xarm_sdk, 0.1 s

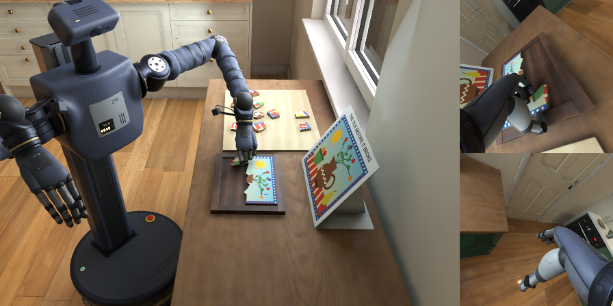R 420 -320 313, 0 0 -100, 100 0 0, 96, tips 15 -12 123, 21 106 124, 4 106 125, -13 107 122, -28 104 102. L 399 323 18, 0 1 -100, -69 73 1, 27, tips 16 -18 107, 16 -75 108, 7 -44 72, -10 -40 64, -22 -39 56. Base. Camera 1071 -532 891, -51 60 -61, 77 64 -1
right.set_servo_cartesian([420.0, -320.4, 312.9, -180.0, 0.0, 90.0])
right.set_gripper_position(850)
right.move_thumb(15.0, -12.0, 123.1)
right.move_index(21.1, 105.6, 124.2)
right.move_middle(4.0, 106.3, 125.3)
right.move_ring(-12.5, 106.7, 121.6)
right.move_little(-28.1, 104.4, 102.2)
left.set_servo_cartesian([398.6, 323.0, 18.3, 179.7, 0.1, -136.6])
left.set_gripper_position(241)
left.move_thumb(16.4, -17.5, 106.8)
left.move_index(16.4, -75.5, 107.8)
left.move_middle(6.5, -43.9, 72.2)
left.move_ring(-10.0, -40.1, 63.7)
left.move_little(-21.8, -39.5, 56.2)
base.move(0.0, 0.0, 0.0)

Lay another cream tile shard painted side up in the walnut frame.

right.set_servo_cartesian([419.9, -320.3, 313.0, -180.0, 0.0, 90.0])
left.set_servo_cartesian([398.7, 323.0, 22.2, 179.7, 0.1, -136.6])
left.set_gripper_position(247)
left.move_thumb(15.8, -17.5, 106.8)
left.move_index(16.4, -75.1, 107.7)
left.move_middle(6.5, -43.9, 74.2)
left.move_ring(-10.0, -40.0, 64.9)
left.move_little(-20.9, -39.2, 57.3)
